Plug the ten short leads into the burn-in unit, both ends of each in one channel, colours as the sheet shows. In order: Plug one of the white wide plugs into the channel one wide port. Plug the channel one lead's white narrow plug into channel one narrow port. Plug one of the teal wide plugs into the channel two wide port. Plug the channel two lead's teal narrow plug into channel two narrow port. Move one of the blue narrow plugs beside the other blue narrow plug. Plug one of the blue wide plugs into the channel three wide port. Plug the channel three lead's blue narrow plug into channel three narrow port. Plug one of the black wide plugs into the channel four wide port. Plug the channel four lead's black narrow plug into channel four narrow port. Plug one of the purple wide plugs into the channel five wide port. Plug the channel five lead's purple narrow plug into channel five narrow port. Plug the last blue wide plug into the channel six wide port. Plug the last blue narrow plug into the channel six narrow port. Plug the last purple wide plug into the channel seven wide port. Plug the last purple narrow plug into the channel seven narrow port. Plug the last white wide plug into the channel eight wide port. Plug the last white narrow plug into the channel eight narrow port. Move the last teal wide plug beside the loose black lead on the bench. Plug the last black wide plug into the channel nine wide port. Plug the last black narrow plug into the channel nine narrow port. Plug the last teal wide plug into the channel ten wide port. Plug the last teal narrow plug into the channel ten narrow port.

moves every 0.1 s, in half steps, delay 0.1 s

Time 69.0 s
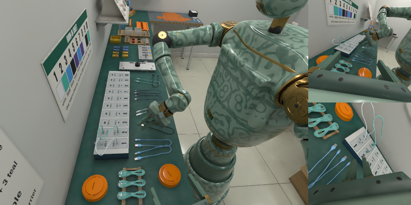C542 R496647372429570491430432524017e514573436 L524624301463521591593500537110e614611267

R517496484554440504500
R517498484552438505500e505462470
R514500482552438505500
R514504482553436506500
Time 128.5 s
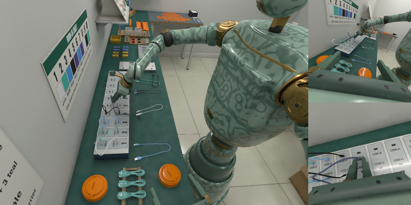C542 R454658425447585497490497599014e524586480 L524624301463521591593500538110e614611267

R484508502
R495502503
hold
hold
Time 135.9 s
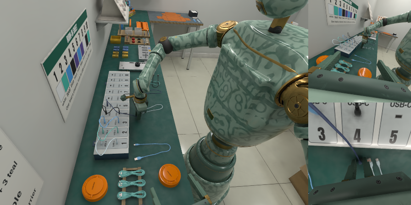C542 R491677414495600499463499593019e523593473 L524624301463521591593500537110e614611267

hold
hold
hold
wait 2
R501484504498502509500
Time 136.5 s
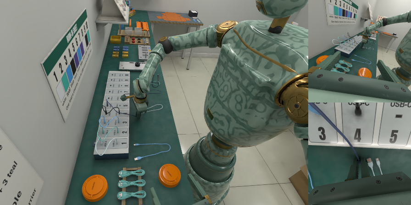C542 R491677414495600499463499593009e523593473 L524624301463521591593500537110e614611267

R499468506496506517500
R497446513493510532500
R491432516491512543500e515470556
R484428520489514550500
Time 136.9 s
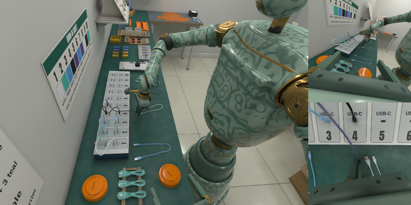C542 R491669416478597497468496595009e525591479 L524624301463521591593500537110e614611267

R472432521487516552500
R454446523488516554500
R436462527488516554500
R422478528487514552500
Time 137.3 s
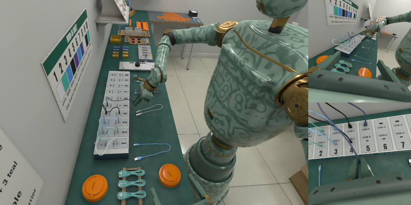C542 R481656421439579493482494598009e531589491 L524624301463521591593500537110e614611267

R416492527487512550500e518524506
R425510521490510537500e509524494
R440524514493506524500e501522485
R463528508
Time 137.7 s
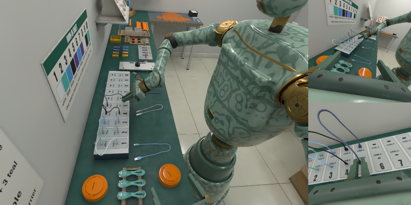C542 R466656425419559493490498599009e533594490 L524624301463521591593500537110e614611267

R484526504
R496516501
hold
hold
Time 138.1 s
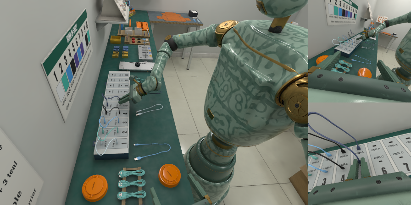C542 R464660426419558493490498599009e533596489 L524624301463521591593500537110e614611267

R500500502500500502500
hold
hold
hold
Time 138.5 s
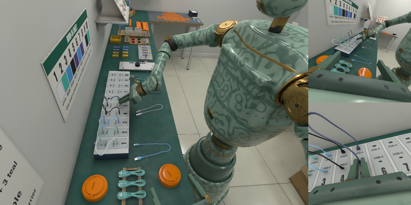C542 R464660426418557493490497599009e533596489 L524624301463521591593500537110e614611267

R500506500
R500512500500500502500
R500514500
R500514502498500502500
R500512500
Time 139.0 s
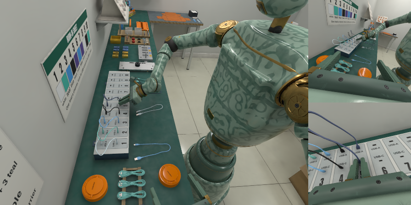C542 R464662426417556493490497599009e533598488 L524624301463521591593500538110e614611267

R502514500
hold
hold
R500514502
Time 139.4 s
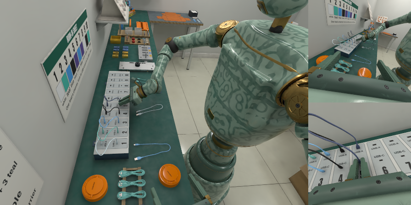C542 R464663426416554493490497599009e534598488 L524624301463521591593500537110e614611267

hold
hold
R500516502
R500520502
R500524502
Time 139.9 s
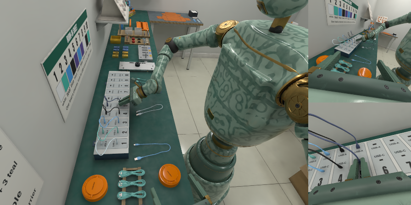C542 R464663426416554493490498599009e534599488 L524624301463521591593500537110e614611267

R500528502
R500524502
R500522502
R500512502
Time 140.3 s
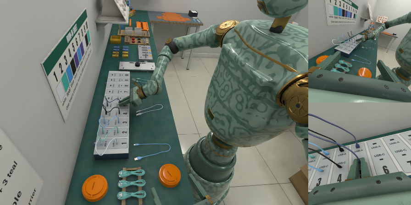C542 R464664426416553493490498599009e534600487 L524624301463521591593500537110e614611267

R502504502
R502502502
hold
hold
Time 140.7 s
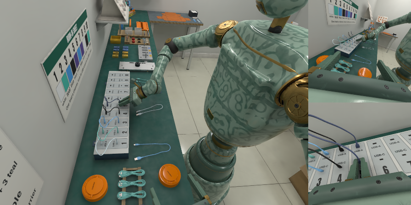C542 R464664426417555493490498599009e534599488 L524624301463521591593500538110e614611267

hold
R502502502502500498514
hold
hold
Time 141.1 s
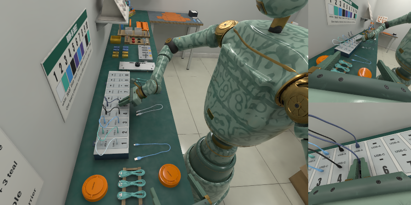C542 R464664426417555493490498599014e534599488 L524624301463521591593500538110e614611267

R500498500
R502496500
R516486500e500492508
R537474500504498501500e504486518
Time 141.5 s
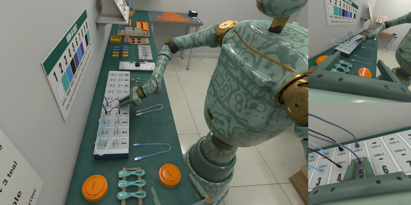C542 R464664426417556493490497599023e534598488 L524624301463521591593500537110e614611267

R566458491516488498500
R581446479529478493500
R580448463543468492500
R569458451552462494500
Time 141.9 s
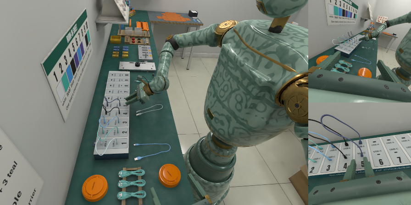C542 R476656424419558493482487598023e535595492 L524624301463521591593500537110e614611267

R555472442557456497500e464486459
R542480439556452502500e460482450
R533486437556448504500e460484441
R529488438555448506500e463486439
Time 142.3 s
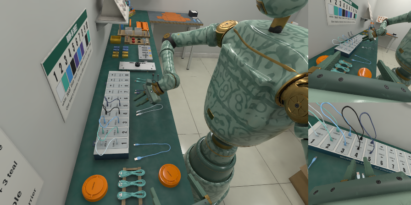C542 R488649411423563492451450571023e527591482 L524624301463521591593500537110e614611267

R527492437556448510500e464486432
R525492437556450510500e468484429
R525494437554450512500e471482425
R523494437554450512500
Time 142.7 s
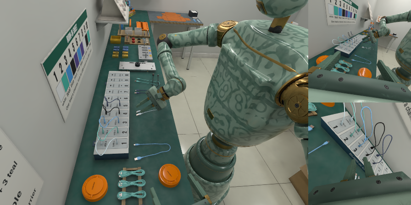C542 R493647398423563489436427524023e520588468 L524624301463521591593500537110e614611267

R521496438555450514500
R518496436555450514500
R519498438555450514500
R519500438555450516500e489470416
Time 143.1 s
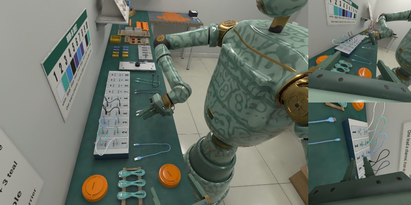C542 R497646386422561486443421477023e516585455 L524624301463521591593500537110e614611267

R519504440555450516500e495470415
R519506440555452516500e501472416
R517510441553452519500e508476418
R516516443553452519500
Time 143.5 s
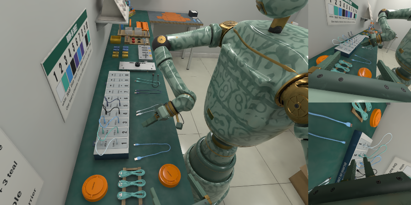C542 R501647371421558482472439426023e516578433 L524624301463521591593500537110e614611267

R514524445553452519500e516498435
R511532448554452521500e519528457
R508548453552452521500e521556475
R503562460550454519500e525566484
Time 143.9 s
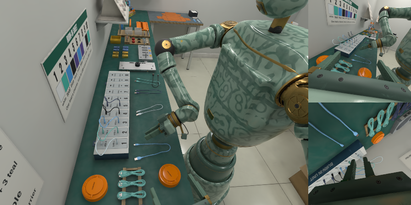C542 R503653359420555477508472404023e520582423 L524624300463521591593500538110e614611267

R497572468539462518500e526568488
R492570473528472514500e527562492
R492554483516484509500e522550497
R492534494507492503500e515532503
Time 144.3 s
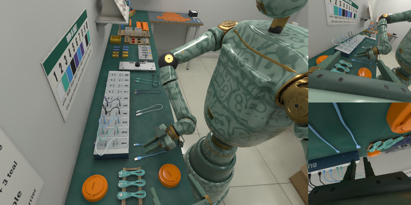C542 R502666353420553473531499405023e524592421 L524624301463521591593500537110e614611267

R498516498
R500506502
hold
hold
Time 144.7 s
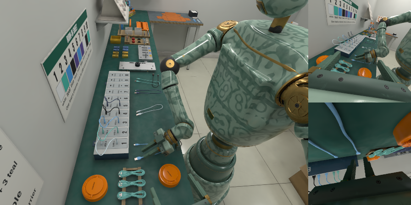C542 R501671352420553472535502406023e526597421 L524624301463521591593500537110e614611267

hold
R492508500
R485516497500502502500e509518502
R482524494e515530505
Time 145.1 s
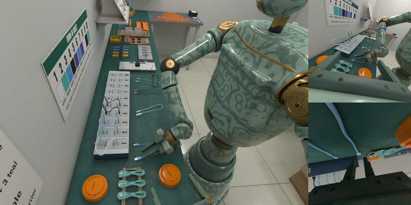C542 R500673352420553472534502406023e527598421 L524624301463521591593500537110e614611267

R482524494e516534507
R487518495498500500500e512526508
R491512498e510518506
R496506499
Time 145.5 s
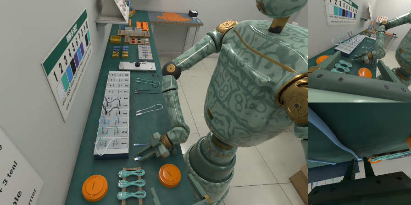C542 R497677351419552472534502406023e529604422 L524624301463521591593500538110e614611267

R500502500
hold
hold
R500500500500500500477
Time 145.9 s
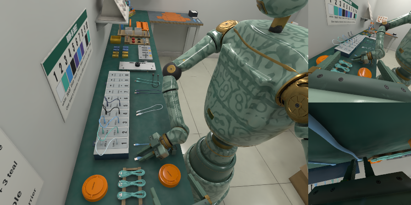C542 R496677351419552472534502406023e530604422 L524624301463521591593500537110e614611267

hold
hold
hold
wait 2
R500478500
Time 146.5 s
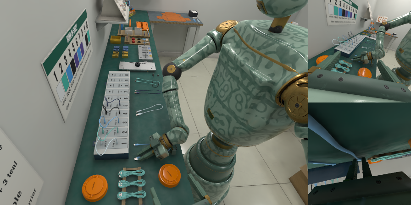C542 R496677351419552472534502406014e530604422 L524624301463521591593500537110e614611267

R500454500497500497500
R500424500484506485500
R502406502470514474500
R504400501457520465500e461456556
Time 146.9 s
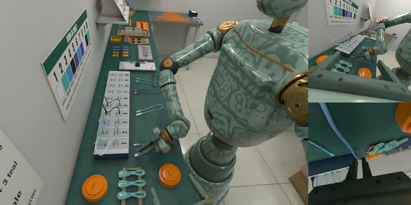C542 R497663351423557470529489405014e524597429 L524624300463521591593500537110e614611267

R506406499452526460500
R506412501451530454500
R505418503452534453500
R503422505454538453500
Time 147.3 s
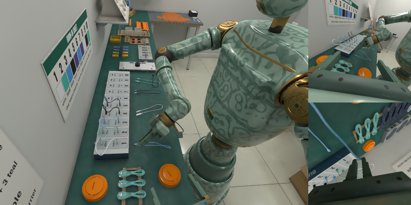C542 R498645351436567463499451413014e519592440 L524624301463521591593500537110e614611267

R501428506456542452500
R502434508459546454500e495490524
R500438510463550455500
R501442512467552454500
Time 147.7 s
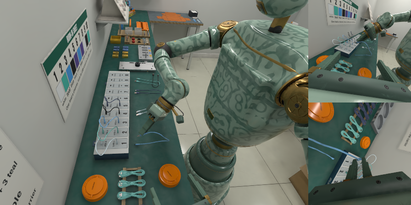C542 R498633353445574461461436434014e518591445 L524624301463521591593500537110e614611267

R499446515469554454500
R500450518470558458500
R499452525472560459500
R498458537475562461500
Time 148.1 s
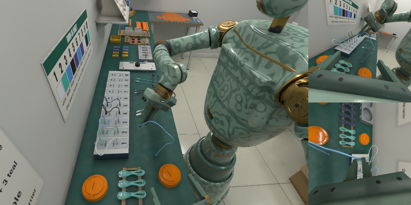C542 R498620357455581463419445480014e517588448 L524624301463521591593500537110e614611267

R495464552477564462500
R495470569480566468500
R496476581481568471500
R497482593482566475500
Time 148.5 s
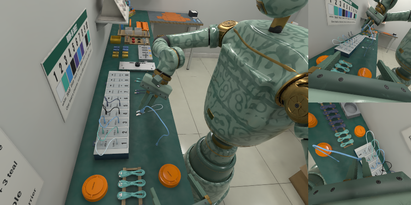C542 R497614370458586470410466529014e516583456 L524624301463521591593500537110e614611267

R495488606485564479500
R495496612486562485500
R494500618487560489500
R495504620488556492500
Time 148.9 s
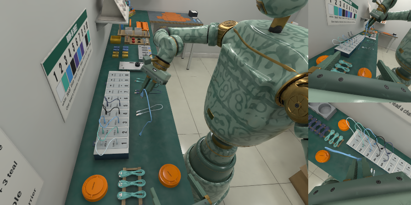C542 R496612393456587479430482569014e519578475 L524624301463521591593500537110e614611267

R493506623490554494500
R495514624489554496500
R495520624487554499500
R495530620488552501500
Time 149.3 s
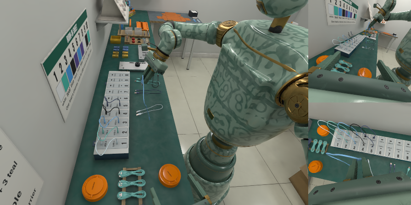C542 R496614415452587487457489590014e527577490 L524624301463521591593500538110e614611267

R495544612488548501500
R499572584491538504500
R498596556493524506500
R490612527495512507500
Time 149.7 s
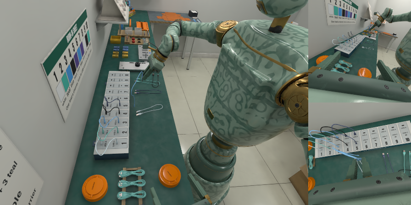C542 R495628437447585496488497599014e544581508 L524624301463521591593500538110e614611267

R476618510497504507500
R453610502
R429596502499498504500
R402568502500498502500
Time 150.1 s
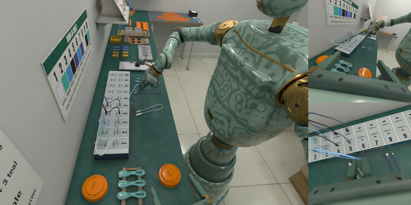C542 R486651439445583497490498600014e545591505 L524624301463521591593500538110e614611267

R386540503
R375514502500500498500
R375504502499500496500e446496445
R389502501
